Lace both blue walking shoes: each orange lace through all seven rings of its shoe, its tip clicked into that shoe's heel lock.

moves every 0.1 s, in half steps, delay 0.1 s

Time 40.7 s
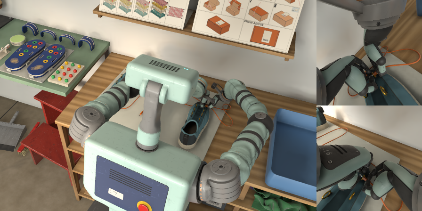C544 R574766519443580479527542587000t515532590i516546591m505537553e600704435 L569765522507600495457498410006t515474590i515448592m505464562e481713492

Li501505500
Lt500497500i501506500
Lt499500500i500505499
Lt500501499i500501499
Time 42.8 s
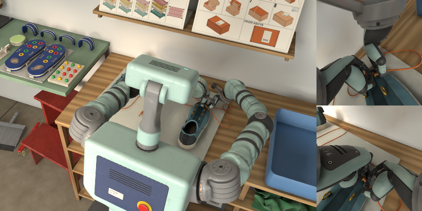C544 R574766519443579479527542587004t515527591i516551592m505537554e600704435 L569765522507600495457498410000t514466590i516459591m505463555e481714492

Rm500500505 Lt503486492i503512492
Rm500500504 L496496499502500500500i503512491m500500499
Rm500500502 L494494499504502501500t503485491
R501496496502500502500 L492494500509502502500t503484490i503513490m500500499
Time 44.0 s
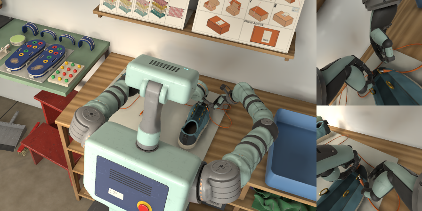C544 R578764518433573484522540589005t515526591i515552592m505537562e604708431 L566762524499599512453510412000t514466590i516459591m505462552e480712493

Lt501499499i501500499m500500499
Lm500501502
Lt501499499m500502504
R499496496 Lt501499499m500502504
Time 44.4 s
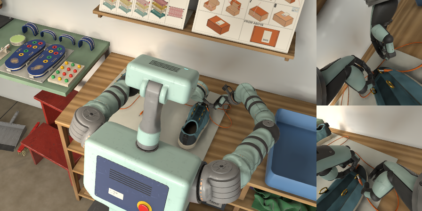C544 R579764518432572485521539590005t515526591i515552592m505537562e605708430 L566762524498599514452511413000t514466590i517457591m506461551e481712492

Lm500501503
R497496497500500502500 Lm500500502
Lm500500502
hold
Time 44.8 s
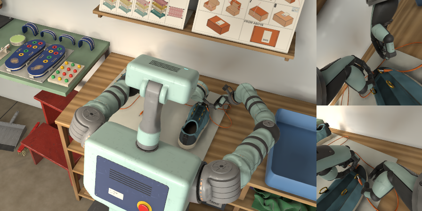C544 R579764518431571485521539590005t515526591i515552592m505537562e605708430 L566762524498599514452511413000t514467590i517457591m506463556e481712493

hold
R497500497506508509500 Lt500501500i499498500m500500502
R497504495512516518500 L496494499t500505500i499493501m500500504
R496508493515520521500 L493492497490496494500t500508500i498490501m500500505
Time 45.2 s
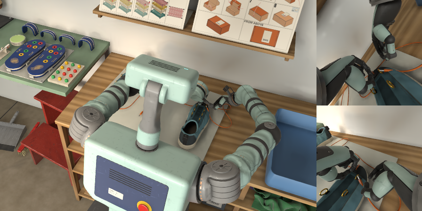C544 R579764518428568490523537590005t515526591i515552592m505537562e607709429 L566762524498599513452511413000t514467590i517456591m505463558e481712493

R496506493515522521500 L489490498481490488500
R494506493515520521500 L488490501477488487500i499495500
R494506493515520521500 L488490501477490489500
R494508493515520521500 L492492500486494493500
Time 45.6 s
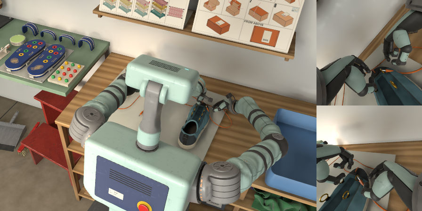C544 R578766518418556509531531590005t515526591i515552592m505537562e612715421 L564761524505600500459502409007t514474590i515447592m505463562e478712494

R494508493515520521500 L496496499495498497500t501500501
R494508493515520523500 Lt501499501i500501500e502496500
R494506493513518522500
R495502495509512512500 Lt500499500
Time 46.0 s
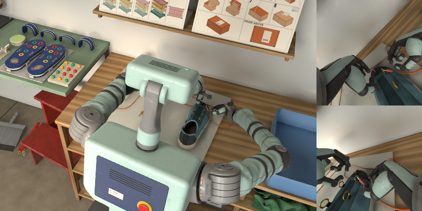C544 R578768517413540528540527587005t515526591i515552592m505537562e615723414 L564761524507600495460499408007t515474591i515447592m505463562e476711494

hold
hold
hold
hold
R490500502 L497496497
